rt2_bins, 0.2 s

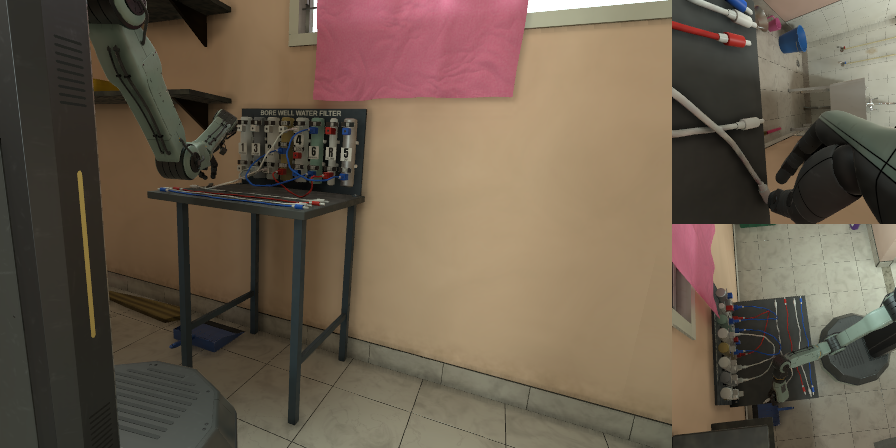R 724 202 766, 62 9 -78, -30 95 -12, 2, tips 19 41 149, 21 71 150, 8 52 89, -13 48 80. Base. Camera -565 -648 887, 95 23 -20, 24 -97 5

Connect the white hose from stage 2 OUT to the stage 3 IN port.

0 130 129 114 128 128 129 255 128 128 128 128 128 128 128 128 129 128 128 128 128 128 128
